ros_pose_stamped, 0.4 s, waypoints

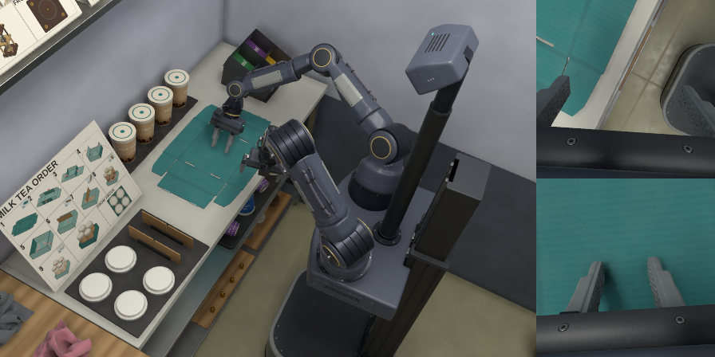R 610 -150 18, 3 47 -88, 100 -7 0, 43. L 412 -36 103, 23 -19 -96, -94 -30 -17, 110. Base. Camera 6 1114 1564, 20 -60 -77, -91 -41 9
right_pose: {position: {x: 0.6102, y: -0.1502, z: 0.0183}, orientation: {x: -0.708, y: -0.663, z: -0.179, w: 0.165}}
right_gripper: {position: 0.0434}
left_pose: {position: {x: 0.4122, y: -0.0364, z: 0.1032}, orientation: {x: 0.792, y: -0.592, z: 0.149, w: 0.006}}
left_gripper: {position: 0.1100}
base: {forward: 0.0000, left: 0.0000, turn_left: 0.000}

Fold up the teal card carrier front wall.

right_pose: {position: {x: 0.5634, y: -0.1480, z: 0.0116}, orientation: {x: -0.709, y: -0.663, z: -0.175, w: 0.166}}
right_gripper: {position: 0.0441}
left_pose: {position: {x: 0.4150, y: -0.0648, z: 0.0610}, orientation: {x: 0.729, y: -0.662, z: 0.170, w: 0.008}}
base: {forward: 0.0001, left: 0.0000, turn_left: 0.000}
